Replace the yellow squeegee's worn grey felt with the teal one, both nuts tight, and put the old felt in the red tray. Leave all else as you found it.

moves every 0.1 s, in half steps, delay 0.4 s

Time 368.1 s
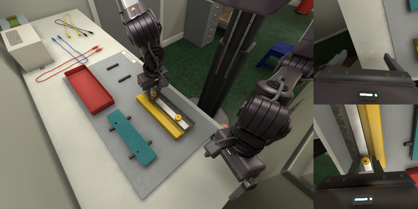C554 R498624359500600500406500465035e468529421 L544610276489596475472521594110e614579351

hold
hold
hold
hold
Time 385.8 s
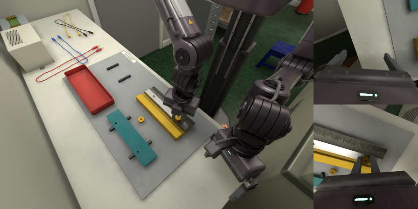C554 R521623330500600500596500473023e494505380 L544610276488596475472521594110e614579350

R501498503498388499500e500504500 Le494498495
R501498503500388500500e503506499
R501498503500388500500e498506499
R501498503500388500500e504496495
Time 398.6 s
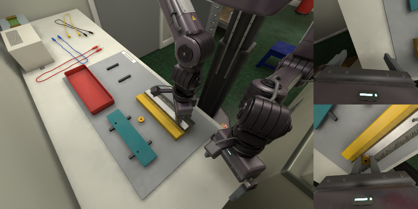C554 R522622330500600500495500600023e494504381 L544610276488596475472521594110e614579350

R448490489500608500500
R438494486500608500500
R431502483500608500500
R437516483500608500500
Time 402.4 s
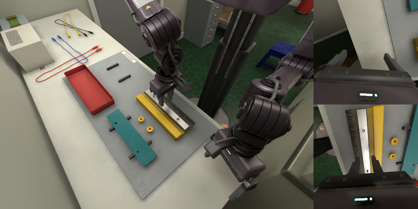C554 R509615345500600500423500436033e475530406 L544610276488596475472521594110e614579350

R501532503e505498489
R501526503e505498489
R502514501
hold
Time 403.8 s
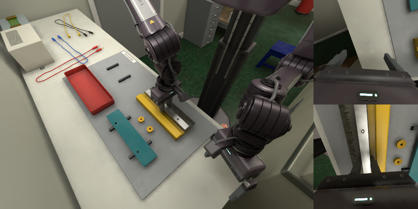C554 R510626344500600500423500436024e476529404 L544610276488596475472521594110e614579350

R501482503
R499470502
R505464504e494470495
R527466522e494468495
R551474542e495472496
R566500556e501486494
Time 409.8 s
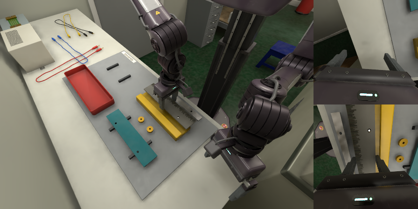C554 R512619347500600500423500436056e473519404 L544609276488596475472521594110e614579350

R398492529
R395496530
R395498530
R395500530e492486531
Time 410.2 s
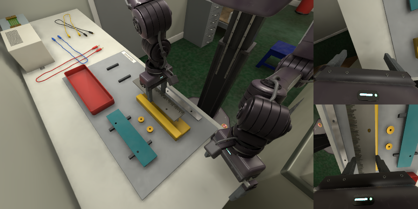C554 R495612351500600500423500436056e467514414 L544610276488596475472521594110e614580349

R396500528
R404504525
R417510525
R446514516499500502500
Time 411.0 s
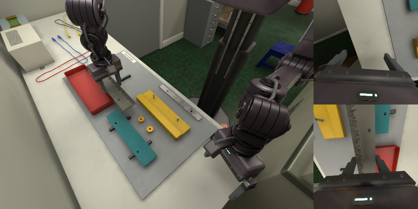C554 R451613362500600500423501436056e463511428 L544610276489596475472521594110e614579350

hold
hold
hold
hold
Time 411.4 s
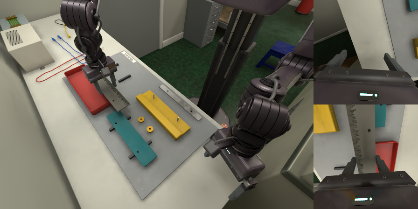C554 R449616362500600500423500436056e463512427 L544609276489596475472521594110e614579350

R504496500
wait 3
R487498509
R469498519
R443498532
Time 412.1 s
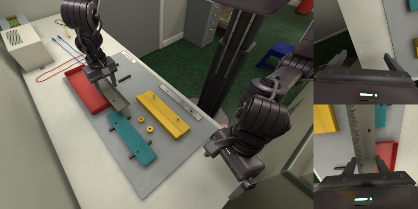C554 R449616362500600500423500436056e463512427 L544609276489596475472521594110e614579350

R422498543500498500500
R411502548
R413508547
R431522538
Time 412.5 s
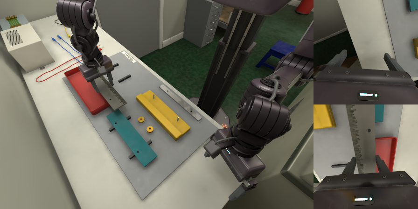C554 R441616366500600500423500436056e462512429 L544609276489596475472521594110e614579350

R451538528
R476546513
R496548505
R504538502
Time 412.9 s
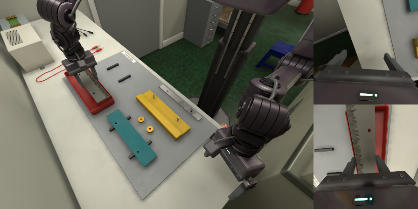C554 R422619375500600500423500436056e463514428 L544609276489596475472521594110e614579350

R504526502500500500507
R504512500
R506502501
hold
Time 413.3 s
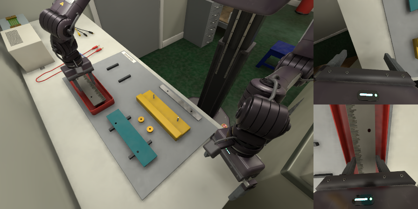C554 R419629377500600500424500436056e465521423 L544610276489596475472521594110e614579350

hold
hold
hold
hold
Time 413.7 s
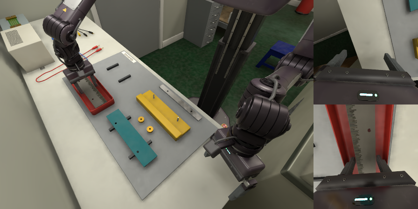C554 R419631377500600500424500436063e466523422 L544609276489596475472521594110e614579350

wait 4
R505486503e497488496
R505474503
R504460502
R507450499
R519446483
R537448464
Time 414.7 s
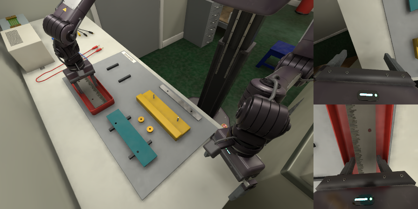C554 R419629377500600500424500436063e465520423 L544610276489596475472521594110e614579350

R553460443
R567478428500500500503
R576490419
R579496418
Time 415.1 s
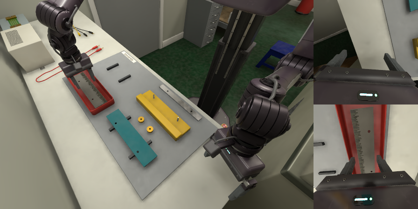C554 R421619374500600500423500436063e463514427 L544609277489596475472521594110e614579350

R579496418
R577496417e530502428
R577498417
R578498415
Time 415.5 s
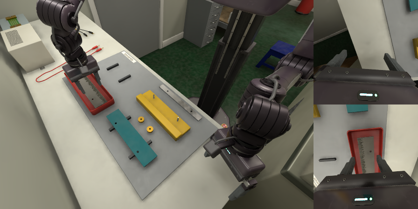C554 R436615358500600500424500436063e465513418 L544610276489596475472521594110e614579350

R580500416
R578498420
R574498422
R566498432500502500500
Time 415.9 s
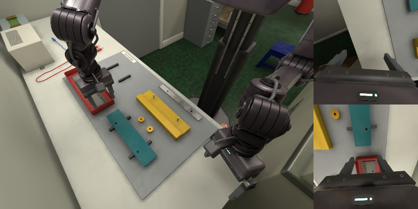C554 R453615340500600500423500436066e473515403 L544609276489596475472521594110e614579350

R546502453
R527504475
R511502490
R504502500
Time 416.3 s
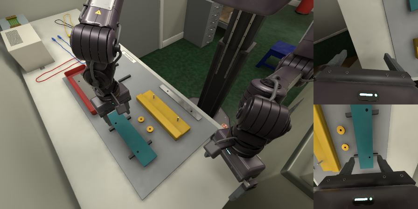C554 R470615321500600500423500436066e486518387 L544610276489596475472521594110e614579350

R503500504
R502498505
hold
hold
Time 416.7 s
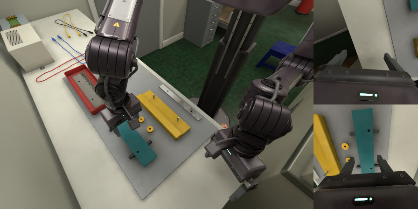C554 R475616315500600500423500436066e493519383 L544610276488596475472521594110e614579350

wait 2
R501498507
R500500509
R500498509
R501498507
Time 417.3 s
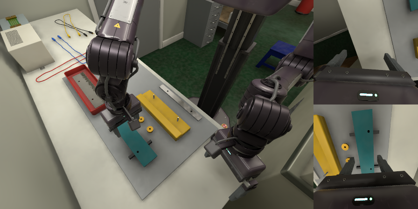C554 R475616315500600500423500436066e492519383 L544610276488596475472521594110e614579350

hold
hold
R502512505
R502526505
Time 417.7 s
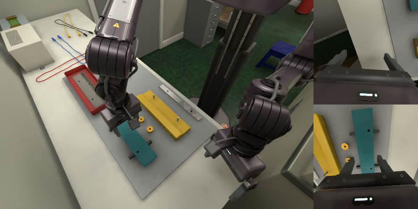C554 R475616316500600500423500436066e492519383 L544610276488596475472521594110e614579350

R502540505
R502546505
R502542505e546536482
R502530505e537526487
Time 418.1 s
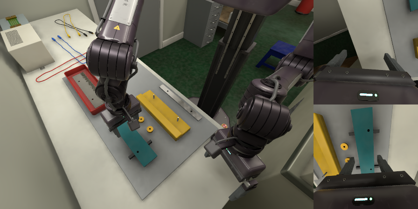C554 R475619316501600500423501436066e494522382 L544610276488596475472521594110e614579350

R504514506499500502500e523516493
R504500506e511508496
Re505504498
R503496508500500500488
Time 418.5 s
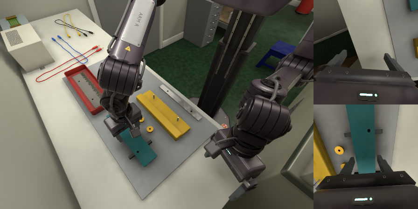C554 R475629316501600500423501436066e502528379 L544610276488596475472521594110e614579350

hold
R503498508
hold
hold
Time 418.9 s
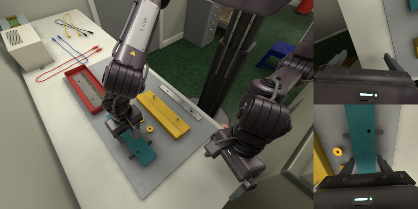C554 R475629315500600500423500436066e504529379 L544609276488596475472521594110e614579350

hold
hold
R503496508500500500497
hold
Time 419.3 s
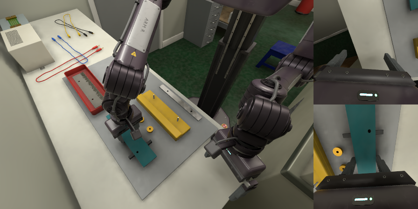C554 R475629315500600500423500436057e504529379 L544610276488596475472521594110e614579350

hold
hold
hold
hold
hold
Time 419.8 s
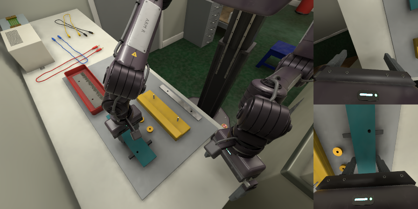C554 R475629315500600500423500436056e504529378 L544610276488596475472521594110e614579350

R504494511
hold
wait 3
R505486509
R506474512
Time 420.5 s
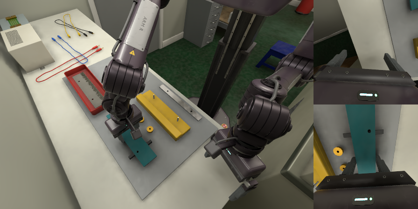C554 R475629316500600500423500436056e503529379 L544610276488596475472521594110e614579350

R515458520
R530448530
R548456543
R566474556
R577486561
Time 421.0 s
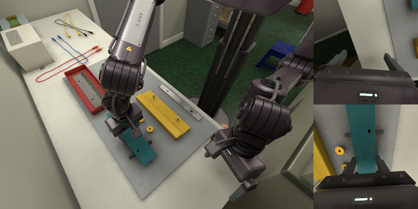C554 R476626316500600500423500436056e493524383 L544610276488596475472521594110e614579350

R585494567
R579502562
R555504544
R532504526
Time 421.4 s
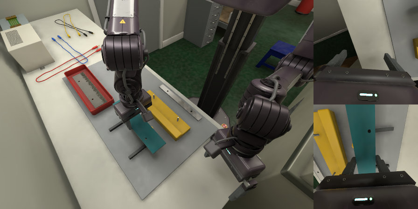C554 R487618326499600500423499436056e479520395 L544609276488596475472521594110e614579350

R515504514
R506502505
hold
hold
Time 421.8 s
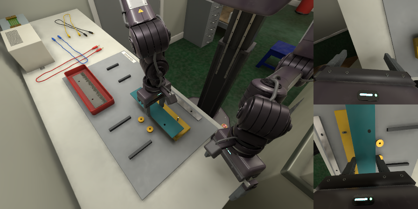C554 R501618338499600500423500436056e475522401 L544609276488596475472521594110e614579350

hold
hold
hold
R501498498
R500500496
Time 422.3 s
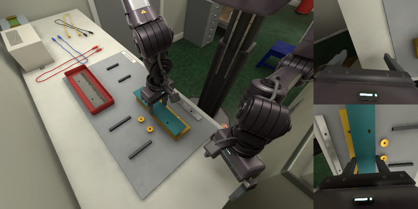C554 R502619339500600500423500436056e475522401 L544610276488596475472521594110e614579350

hold
hold
R502498505
R512500512
R524500520
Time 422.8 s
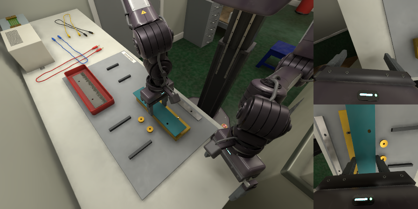C554 R502619338500600500423500436056e476522401 L544610276488596475472521594110e614579350

R535500530
R541502535
R540502532
R530500525
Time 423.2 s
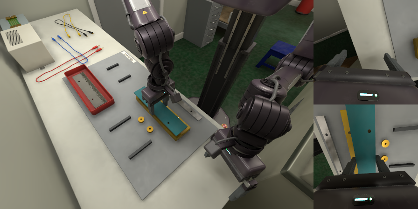C554 R504619340500600500423500436056e475523401 L544610276489596475472521594110e614579350

R517502515
R506504505
R501508503
R501512503
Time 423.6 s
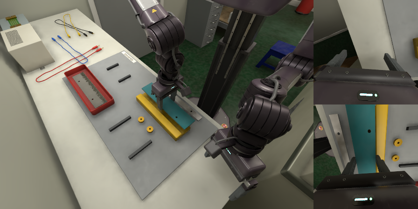C554 R512620346500600500423500436056e474524403 L544610276488596475472521594110e614579350

R501520503
R502524501498500499500
R502524501
R499522502
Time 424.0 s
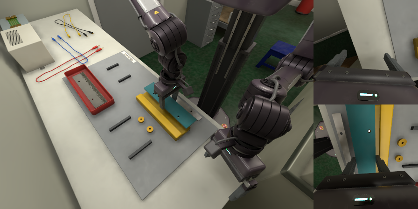C554 R513622347500600500423500436056e475526403 L544610276489596475472521594110e614579350

R499512502
hold
R501500503
hold
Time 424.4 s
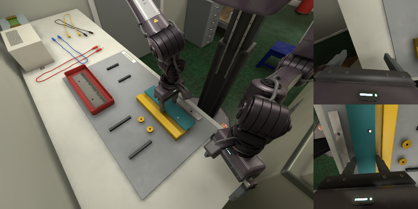C554 R513627347500600500423500436056e476529404 L544610276488596475472521594110e614579350

R501500503500500500509
hold
hold
hold
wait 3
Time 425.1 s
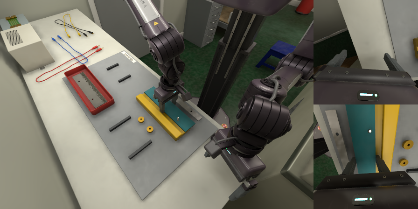C554 R513628347500600500423500436057e476529403 L544610276489596475472521594110e614579350

hold
R501488503
R503474504500500500495
R508458506
R519450516500500500477e493470497
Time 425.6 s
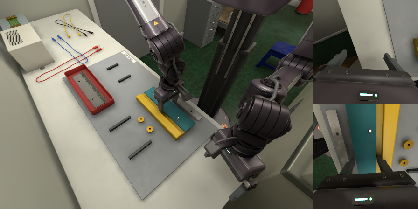C554 R513628347500600500423500436065e476529403 L544610276488596475472521594110e614579350

R543460536e493458492
R562478552500500500478e498470490
R552494545e503492493
R531504528
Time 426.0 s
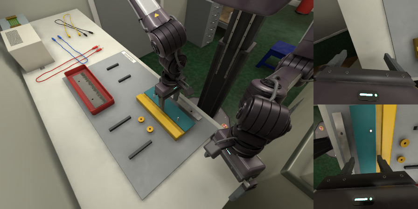C554 R514620348500600500423500436059e474524404 L544610276488596475472521594110e614579350

R515506514
R507502508
R503500504
hold
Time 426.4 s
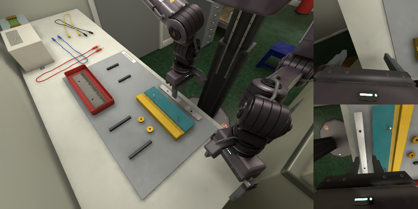C554 R525617357500600500423499436037e474521403 L544609276488596475472521594110e614579350

hold
hold
R501514503
R501530503
R501544503
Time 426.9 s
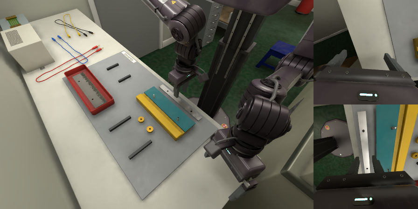C554 R525618358500600500423500436037e474522403 L544610276488596475472521594110e614579350

R502550501
R502544501
R501532503500500500463
R499516502
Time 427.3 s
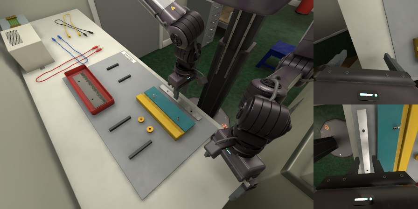C554 R526624358500600500423500436037e475525403 L544610276488596475472521594110e614579350

R499504502
hold
hold
hold
